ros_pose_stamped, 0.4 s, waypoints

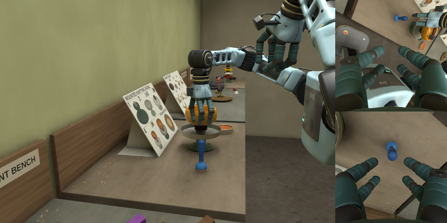R 464 -98 200, -2 2 -100, -48 87 2, 41, tips 19 -29 131, 19 28 131, -19 28 131, -19 -29 131. L 264 147 423, 27 -46 -85, 42 -74 53, 22, tips 18 19 131, 19 -19 132, -19 -19 131, -19 19 131. Camera 353 933 482, 22 -95 -23, -98 -22 -2
right_pose: {position: {x: 0.4635, y: -0.0982, z: 0.2003}, orientation: {x: 0.250, y: -0.968, z: -0.011, w: 0.007}}
right_gripper: {position: 0.0407}
right_thumb: {thumb_x: 0.0185, thumb_y: -0.0285, thumb_z: 0.1309}
right_index: {index_x: 0.0186, index_y: 0.0284, index_z: 0.1309}
right_middle: {middle_x: -0.0186, middle_y: 0.0282, middle_z: 0.1308}
right_ring: {ring_x: -0.0186, ring_y: -0.0285, ring_z: 0.1315}
left_pose: {position: {x: 0.2637, y: 0.1472, z: 0.4229}, orientation: {x: 0.929, y: 0.246, z: 0.075, w: 0.266}}
left_gripper: {position: 0.0215}
left_thumb: {thumb_x: 0.0183, thumb_y: 0.0191, thumb_z: 0.1311}
left_index: {index_x: 0.0186, index_y: -0.0187, index_z: 0.1315}
left_middle: {middle_x: -0.0186, middle_y: -0.0189, middle_z: 0.1306}
left_ring: {ring_x: -0.0186, ring_y: 0.0188, ring_z: 0.1312}

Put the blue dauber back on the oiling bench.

finished: true
